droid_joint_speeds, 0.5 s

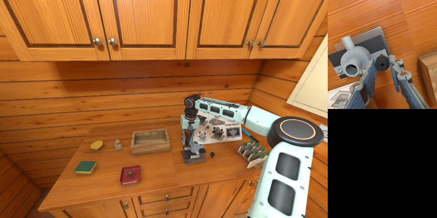R joints 48 62 88 96 -63 85 -140, 535 21 145, 1 0 -100, -11 99 0, 26. Torso joints 398. Base. Camera 11 140 661, 88 5 -48, 6 -100 0

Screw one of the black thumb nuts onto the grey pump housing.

[-0.01, 0.03, -0.04, 0.00, -0.02, -0.02, 0.00, 1.00, 0.000, 0.000, 0.000, 0.000]
